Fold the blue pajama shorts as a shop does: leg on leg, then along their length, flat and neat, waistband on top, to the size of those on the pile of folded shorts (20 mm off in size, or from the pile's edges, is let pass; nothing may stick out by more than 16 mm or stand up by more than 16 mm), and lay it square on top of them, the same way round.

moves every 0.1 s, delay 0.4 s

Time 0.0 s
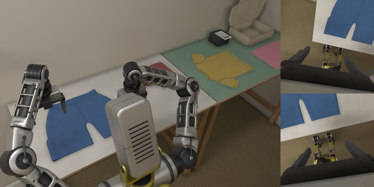C542 R504710453500600500585500553110e566689470 L424695428500600500585500553110e420674364

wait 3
R500501500e502497502 L500501500e497496498
Re503495503 Le495493497
Re503494503 Le495492496
Re503493503 Le495492496
Re503492504 Le494490496
Re504491504 Le493488496
Re504490504 Le492487496
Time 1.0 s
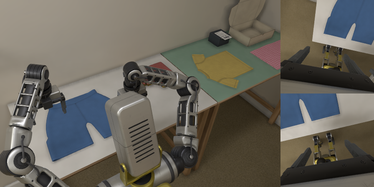C542 R504710453500600500585500553110e566687471 L424695428500600500585500553110e419672363

Re504489505 Le492487496
Re504489505 Le493486496
Re503489504 Le493486496
Re503489504 Le493486497
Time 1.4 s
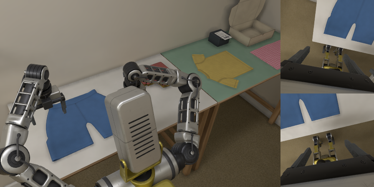C542 R504710453500600500585500553110e567684472 L424695428500600500585500553110e416668362

Re503488504 Le493486497
Re503488504 Le494486498
Re503489504 Le494486498
Re502488504 Le494486498
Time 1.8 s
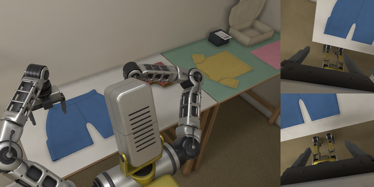C542 R504710453500600500585500553110e569679474 L424695428500600500585500553110e413662360

Re502488503 Le495485499
Re502488503 Le495486499
Re502489503 Le495487499
Re501491503 Le496488500
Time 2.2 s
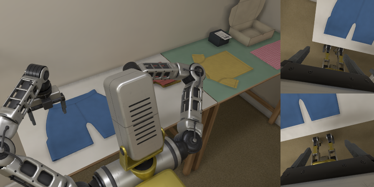C542 R504710453500600500585500553110e570674476 L424695428500600500585500553110e410656358

R500499500e501493502 L500499500e497491500
Re501494501 Le498493500
hold
Re500497501 Le499496500
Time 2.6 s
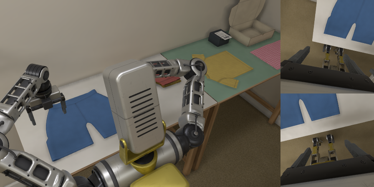C542 R504710453500600500585500553110e571669477 L424695428500600500585500553110e408649358

hold
hold
hold
hold
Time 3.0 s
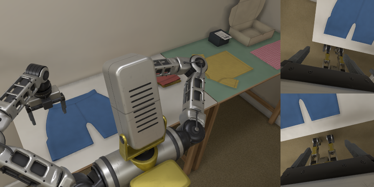C542 R504710453500600500585500553110e571666478 L424695428500600500585500553110e407646358

B500500498
B500500491
B500500478
R501500500 L501499501 B500500463
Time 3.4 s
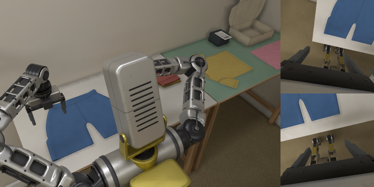C542 R504710454500600500585500553110e571666478 L424695428500600500585500553110e407646358

B500500450
L501500501 B500500441
R501499500 B500500434
B500500429
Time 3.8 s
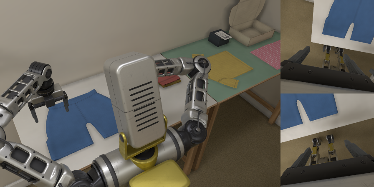C542 R508710454500600500587500549110e574666477 L427695432500600500587500549110e407645361

B500500428
B500500430
B500500434
B500500441
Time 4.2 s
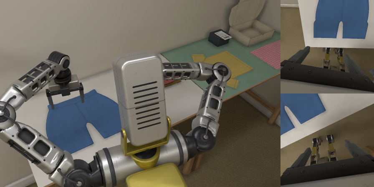C542 R524710455500600500595500531110e592666465 L440695448500600500595500531110e407645381

B500500450
B500500462
R499500500 B500500476
L499500500 B501500490
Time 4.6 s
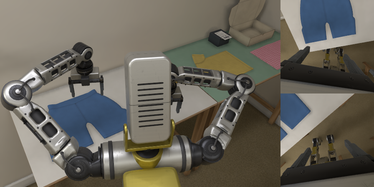C542 R542710452500600500599500511110e611666447 L459695463500600500599500511110e412645405

B508500498
R499500501 L499500500 B521500501
B536500501
B548500500
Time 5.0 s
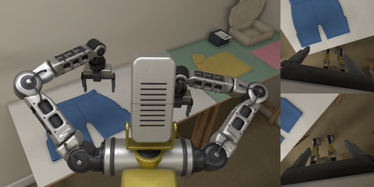C542 R550710449500600500600500501110e620666435 L469695469500600500600500501110e417645418

B554500499
B553500500
B546500500
B534500500
